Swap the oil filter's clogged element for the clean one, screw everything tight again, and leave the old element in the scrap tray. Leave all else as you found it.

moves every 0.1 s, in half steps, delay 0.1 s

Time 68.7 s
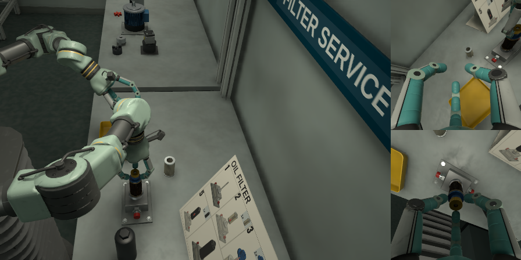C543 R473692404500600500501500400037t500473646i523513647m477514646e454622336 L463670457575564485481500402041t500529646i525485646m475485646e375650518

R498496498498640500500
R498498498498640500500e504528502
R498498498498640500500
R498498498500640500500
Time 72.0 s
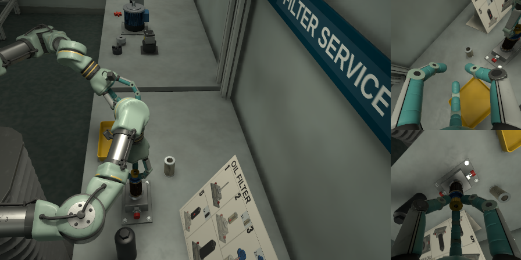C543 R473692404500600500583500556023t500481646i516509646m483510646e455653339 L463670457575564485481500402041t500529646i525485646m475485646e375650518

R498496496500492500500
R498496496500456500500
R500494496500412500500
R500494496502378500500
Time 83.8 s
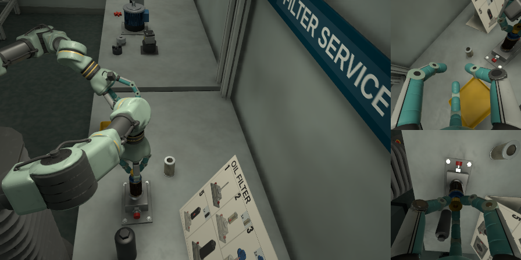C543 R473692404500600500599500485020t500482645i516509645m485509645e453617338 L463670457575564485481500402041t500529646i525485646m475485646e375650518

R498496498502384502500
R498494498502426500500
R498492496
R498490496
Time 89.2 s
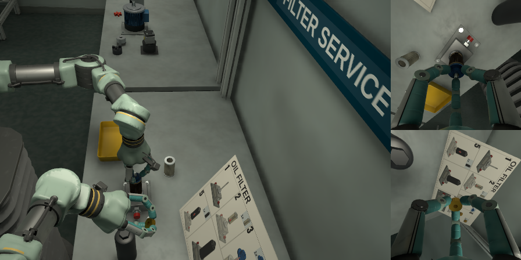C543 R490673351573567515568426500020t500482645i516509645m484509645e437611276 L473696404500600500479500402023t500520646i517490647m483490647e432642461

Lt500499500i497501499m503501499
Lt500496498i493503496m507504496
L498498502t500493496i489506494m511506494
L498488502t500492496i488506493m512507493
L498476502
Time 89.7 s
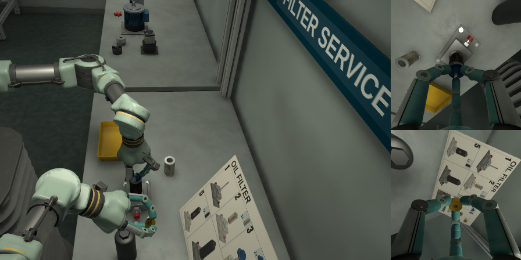C543 R490673351573567515568426500020t500482645i516509645m484509645e437611276 L473695404500600500479500402021t500519646i517491647m484491647e432642461

L498460502
L496450502
L496446502e500472496
L496448502
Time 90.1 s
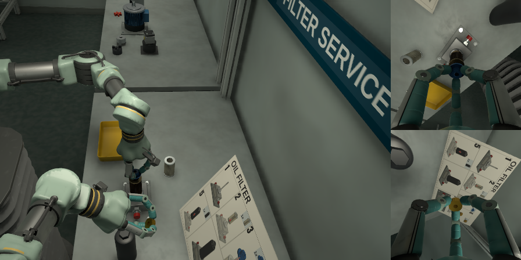C543 R490673351573567515568426500020t500482645i516509645m484509645e437611276 L473690404500600500479500402022t500519646i517491647m483491647e432638461

L498464502
L498478502
hold
hold
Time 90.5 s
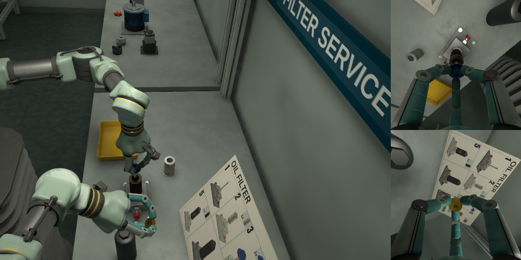C543 R490673351573567515568426500020t500482645i516509645m484509645e437611276 L473684404500600500479500402022t500519646i517491647m483491647e432635460

hold
L502498526
L508500553
L513500589
L517502614
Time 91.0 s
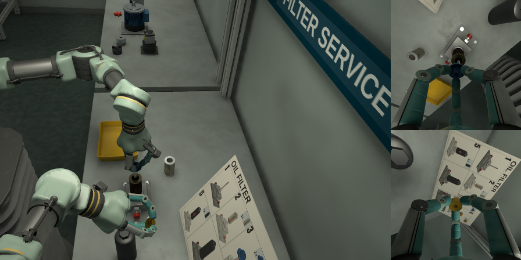C543 R490673351573567515568426500020t500482645i516509645m484509645e437611276 L474684407500600500479500402022t500519646i517491647m483491647e431634462

L520502630
L522502636e469502566
L523502638
L521504640
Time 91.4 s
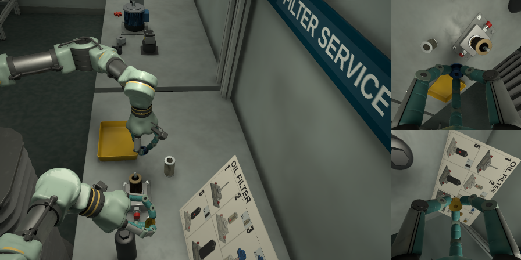C543 R490673351573567515568426501020t500482645i516509645m484509645e437611276 L478685426500600500479500402022t500519646i517491647m483491647e426634474

L523504640
L521508640
L522522636
L520540628
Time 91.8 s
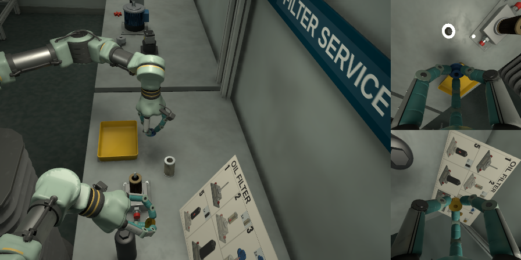C543 R490673351573567515568426501020t500482645i516509645m484509645e437612276 L482686449500600500479500402022t500519646i517491647m483491647e420633483

L518570608
L514596583
L506618553
L502628530e503588492
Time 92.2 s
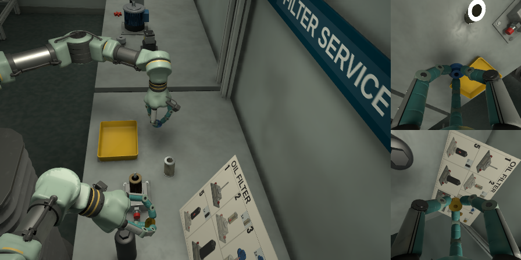C543 R490673351573567515568426501020t500482645i516509645m484509645e437612276 L485696467500600500479500402021t500519646i517491647m483491647e418638488

L499630512
L498624504
L496602500
L496578500
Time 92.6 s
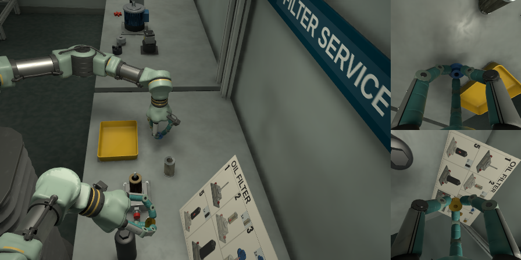C543 R490673351573567515568426501020t500482645i516509645m484509645e437611276 L486717471500600500479500402022t500519646i517491647m483491647e417651487

Ri482492490m518491490 L496552498
L496536498
L496520500
hold
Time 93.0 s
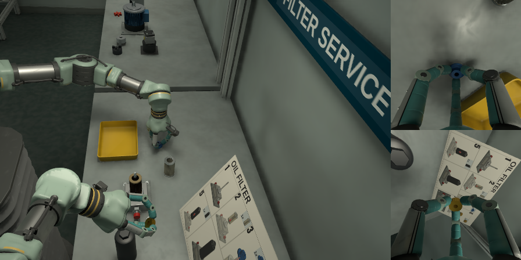C543 R490673351573567515568426501020t500482645i515509645m484509645e437611276 L486728471500600500479500402022t500519646i517491647m483491647e417658485

hold
hold
Lt500504499i502498499m497499499
Lt500507501
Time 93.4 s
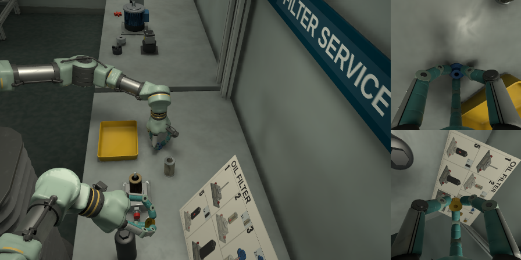C543 R490673351573567515568426500020t500482645i515509645m484509645e437611276 L486729471500600500479500402022t500519646i517491647m483491647e417659485

Lt500508502
Lt500509503i503498500m497498500
Lt500510503i504498501m496497501
Lt500510502i505498501m496497501
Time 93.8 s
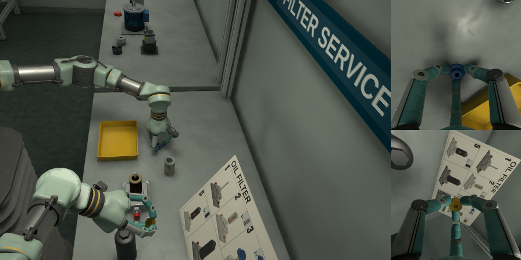C543 R490673351573567515568426501020t500482645i515509645m484509645e437611276 L486730471500600500479500402031t500527648i519489646m480490646e417659485

Lt500509502i505498501m496497501
Lt500507500
hold
Lt500503499
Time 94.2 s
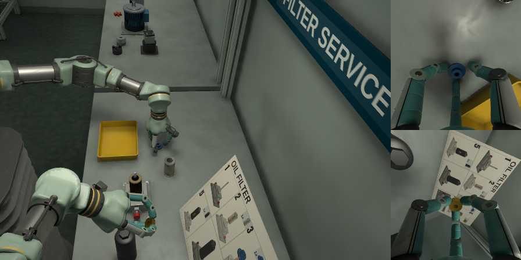C543 R490673351573567515568426501020t500482645i515509645m484509645e437611276 L486729471500600500479500402044t500536649i524487647m476487647e417659485

Lt500503499
Rt499512495i483490490 Lt500503499
Lt500504499
Lt500506500
Lt500508500i500499500
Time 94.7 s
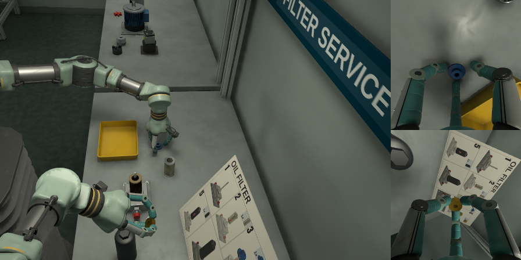C543 R490673351573567515568426501020t500482645i516509645m485509645e437611276 L486730471500600500479500402047t500540648i524487647m476487647e417659485

Lt500508500
L498496498t500507500
Lt500507500
Lt500507499
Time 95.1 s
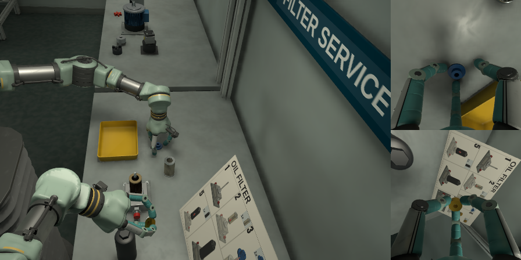C543 R490673351573567515568426501020t500482645i516509645m485509645e437611276 L486730471500600500479500402053t500549648i524486647m476487647e417659485

hold
hold
L496468498
L494438494496502498500
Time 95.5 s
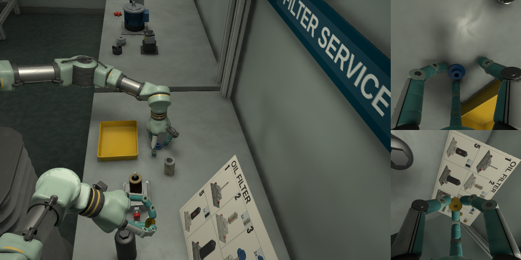C543 R490673351573567515568426501020t500482645i516509645m485509645e437611276 L486730471500600500479500402058t500556647i524486647m476487647e417659485

L491400483491508489500
L484380473483514481500
Ri482492489m517490490 L481366460480520472500
L475362454476524468500
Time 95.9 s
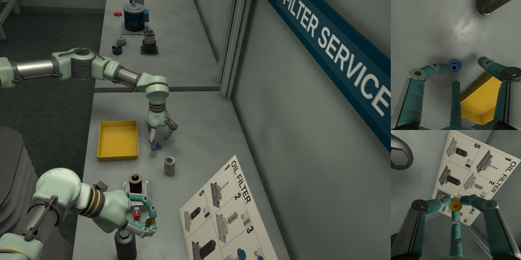C543 R490673351573567515568426501020t500482645i516509645m485509645e437611276 L486717469505600496476497403058t500556647i524486647m476487647e414653490

L474368446477526464500
L473380438477526464500e457490543
Rt499513494i484491491m518491490 L470398423477524462500
L465418411477524462500
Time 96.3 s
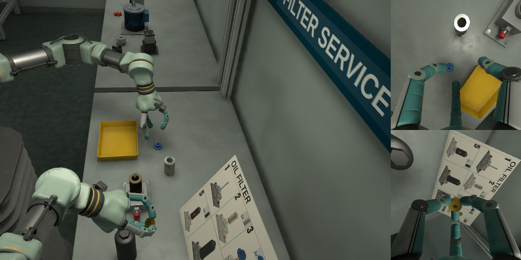C543 R490673351573567515568426501020t500481645i515509644m484508645e437611276 L482696460522596482462492408058t500556647i524486647m476487647e406647500

L460440395479524460500
L455460384481524460500
L452478372481522458500
L452490366483520459500
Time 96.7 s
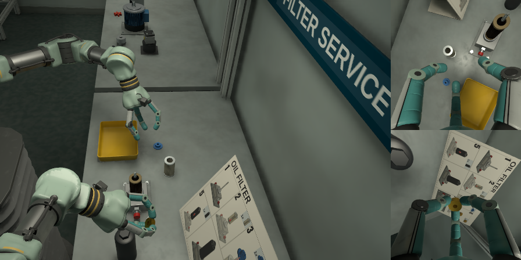C543 R490673351573567515568426501020t500481645i515509644m484508645e437611276 L477685444539586467448491415058t500556647i524486647m476487647e400651504

L456504368483518461500
L463514377487516465500
L478536400490512473500
Rt499513493 L494554423493510481500
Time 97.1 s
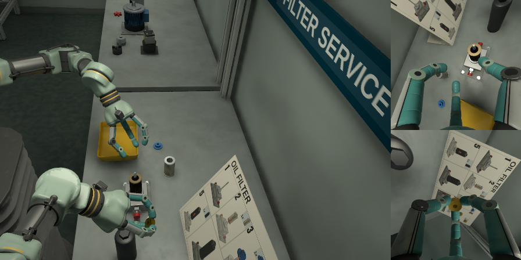C543 R490673351573567515568426501020t500481645i515509644m484508645e437611276 L471685422553573456438497422058t500556647i524486647m476486647e399660503

L510570447
L519576461
L520570473
L516562479
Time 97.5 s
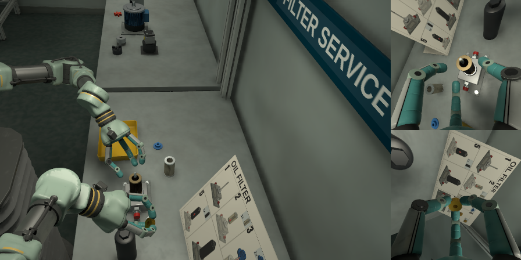C543 R490673351573567515568426501020t500482645i515509644m484508645e437611276 L472694411556567452435500424058t500556647i524486647m476487647e401670498

L512552481
L509544483
L505530488
hold
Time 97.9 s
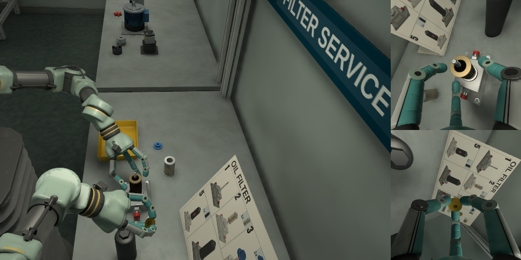C543 R490673351573567515568426501020t500482645i515509644m484508645e437611276 L475704408556567452435500424058t500556647i524486647m476487647e402676494

hold
hold
hold
Lt500494500i495503500m505502500
hold
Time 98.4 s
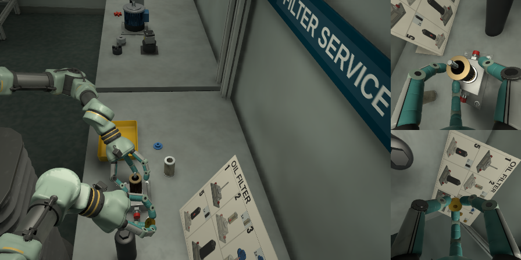C543 R490673351573567515568426501020t500482645i515509644m484508645e437611276 L475706407556567452435500424058t500556647i524486647m476487647e402678493

Lm505503500
Lt500495500i495503500m505503500
Lt500495500i495503500m505503500
Lt500495500i495503500m505503500
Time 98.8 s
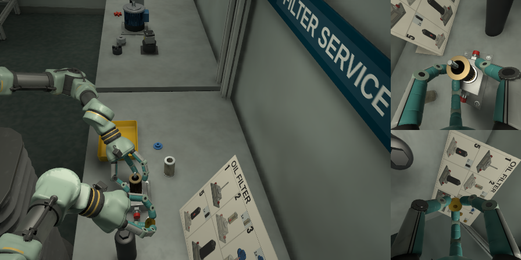C543 R490673351573567515568426501020t500482645i515509644m484508645e437611276 L475706407556567452435500424044t500548647i518489647m482490647e402678493

Lt500495500i495503500m505503500
Lt500495500i495503500m505503500
Lt500495500i495503500m505503500
Lt500499500i497502499m503502499
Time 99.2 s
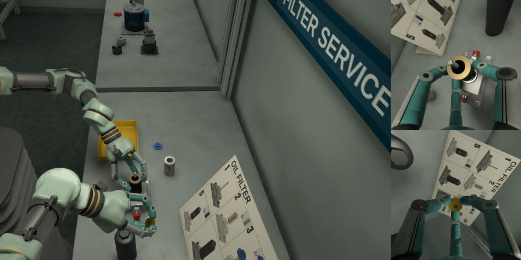C543 R490673351573567515568426501020t500482645i515509644m484508645e437611276 L475706407556567452435500424033t500543647i513492648m487492647e402677493

Lt500495499i494504496m506504496
Lt500494499i493505495m507505495
Lt500492498m506505496
Rt499513494i485491492m519491490 Li496505498m504505498
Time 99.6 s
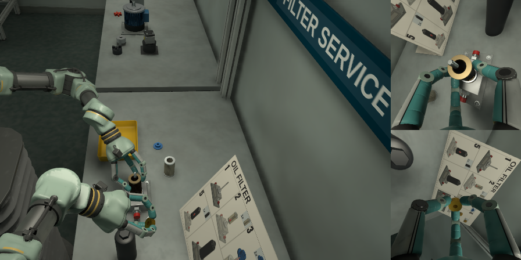C543 R490673351573567515568426501020t500482645i515509644m484508645e437611276 L475706407556567452435500424029t500543647i510493646m491493646e402677493

Rt499513494 Lt500493499i498505499m503506498
Rt499513493
Rt499513494i484492491 L498490500e500506496
L498478500e504498496
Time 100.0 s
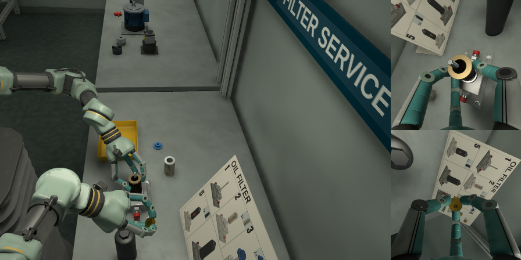C543 R490673351573567515568426501020t500482645i516508645m485509645e437611276 L475706407556567452435500424028t500543647i510493646m491493646e402677493

L498458500
L498440500m502506498
L498422500
L498410500
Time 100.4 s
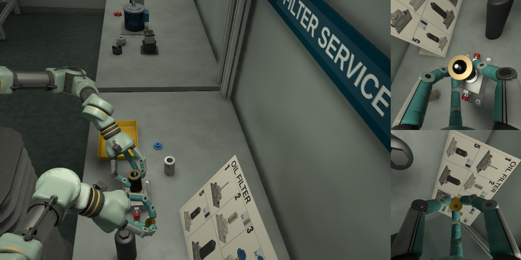C543 R490673351573567515568426501020t500482645i516509645m485509645e437611276 L475700407556567452435500424028t500544647i509494646m491494646e403676493

L498402500i499505498m501506498
L498400500
L498408500498500500500
L496424500
